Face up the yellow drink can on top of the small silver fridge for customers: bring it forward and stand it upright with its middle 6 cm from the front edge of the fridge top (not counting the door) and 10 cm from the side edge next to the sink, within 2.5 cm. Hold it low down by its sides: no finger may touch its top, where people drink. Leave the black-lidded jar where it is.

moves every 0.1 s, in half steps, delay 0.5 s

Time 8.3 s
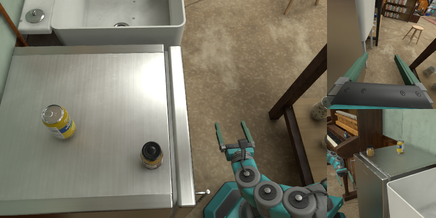C563 R562721348495537593600495508080e621670278

hold
R499496502
R499484502e500484500
R500468500e500466500
R500456500e502456501
R499446502e503454503
R501450503e504456501
R501458503e500458500
R499460502e498460499
R500460500e500460500
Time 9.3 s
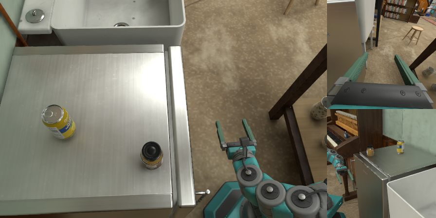C563 R562716347495537593600495508080e621666279

R500462500e501460498
R499468502e497462497
R499482502e495474496
hold
hold
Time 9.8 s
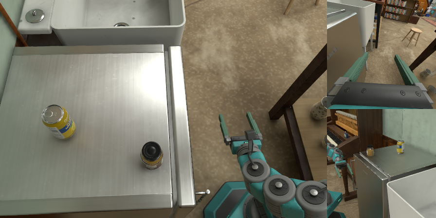C563 R562703348495537593600495508080e621654279

hold
hold
R475482498498496499500
R449462494498492499500
R430450489498486499500
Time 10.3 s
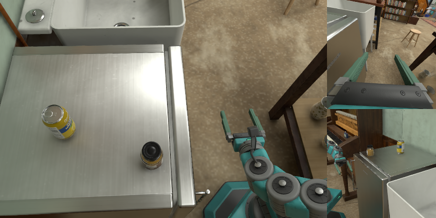C563 R562698348495537593600495508080e621646278

R420446488496482499500
R410444487496478499500
R404446485496476499500
R402446484496474499500
R400450484496472499500e466482527
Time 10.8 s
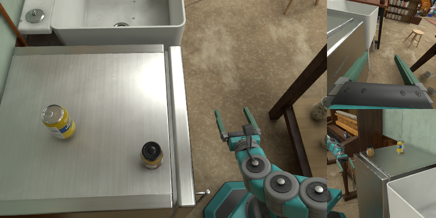C563 R555692346491539592599495512080e618644279

R400452484496470499500
R398454483496468499500
R399458481496468499500
R397460481496466501500
R395462480496466501500
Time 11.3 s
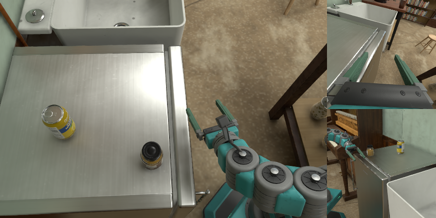C563 R529677342474544586595494532080e609638282

R396464478496468501500
R394468478496468499500
R394470478496468501500
R394472478497470501500
R394474478497472501500
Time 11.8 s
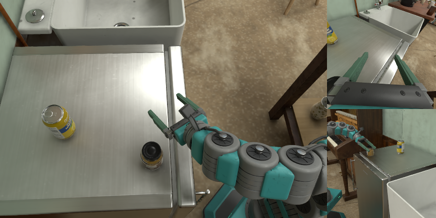C563 R500665336452550572581495558080e596634290

R394480478497474501500
R396484478497476501500
R406488479499480502500
R420490482499484502500
R432492484499488502500
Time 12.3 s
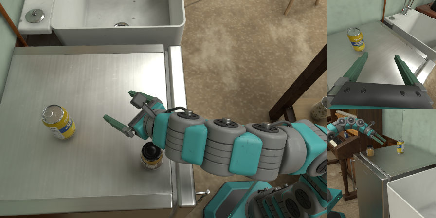C563 R471657330436555553562497578080e577633296

R439496486501492503500
R459494491
R482494496503498503500
hold
hold
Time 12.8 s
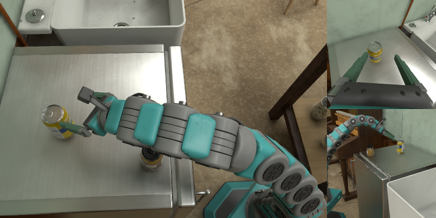C563 R445655325428559537546500589080e553638293

R503496499499500502500
hold
R503504499500500500500
R501532498498500493500
R500558500494500487500
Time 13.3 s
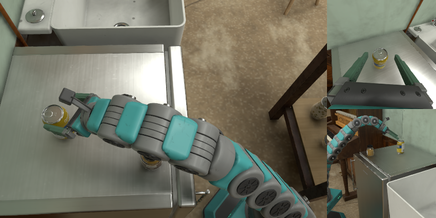C563 R438654324426558535543500590080e542643287

R494574500491500482500
R491578503491500482500
R484572505495500490500
R482558511497502497500
R481544513
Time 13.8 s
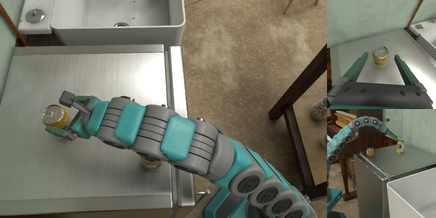C563 R437659323428561534543500590080e542643288

R479534512500500500500
R482524509
R487518506
R494508504
hold
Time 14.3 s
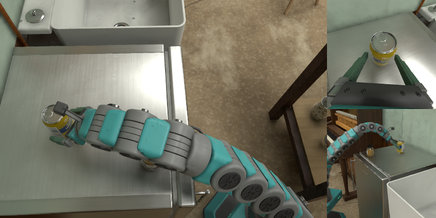C563 R432679325435569532544500590080e535649291

hold
hold
hold
hold
R504496499
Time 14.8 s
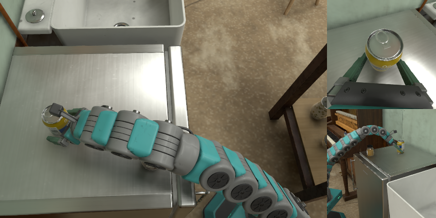C563 R428684327435569531544500590080e531653292

hold
hold
hold
R504498501500500500493
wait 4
R502498501500500500493
hold
R503496499500500500493
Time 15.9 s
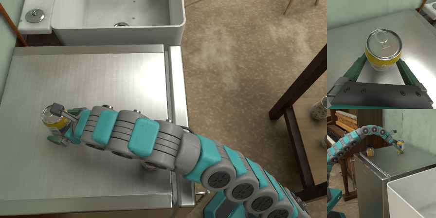C563 R429684327435569531544500590080e532653292

hold
hold
R504494501
R504482501500500500493
R504466501e487494489
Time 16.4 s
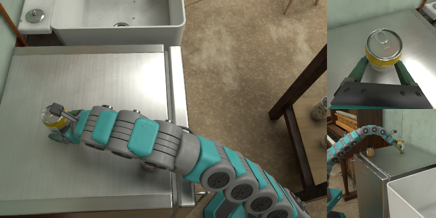C563 R429684327435569531544500590065e531653292

R502456501e481494487
R503456499e474502483
R501472496e483504488
R501488498e491504495
Re496500499
R504494499499498502500
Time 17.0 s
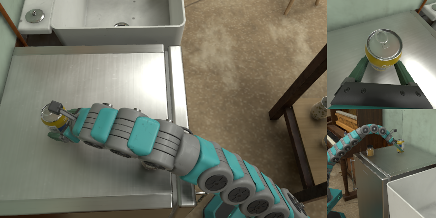C563 R429681327436570532544500590065e530652291

hold
hold
R523496520500502500500
R547496543500504500500
R567494560500506500500
